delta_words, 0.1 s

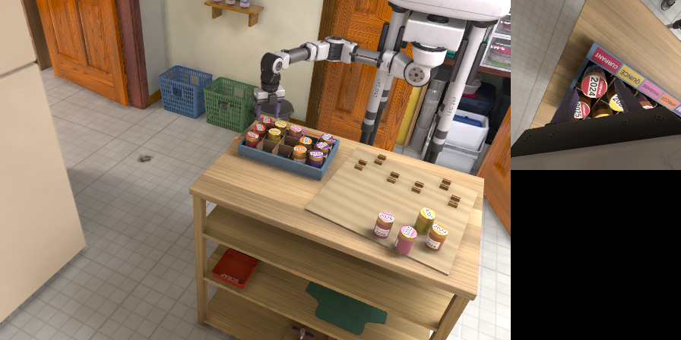R 97 839 1460, 0 100 0, 94 0 34, 66. Base. Camera 1783, 4 60 80, 100 -6 0

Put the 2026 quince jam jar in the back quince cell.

R right 23 up 20 near 25 tipaway 0
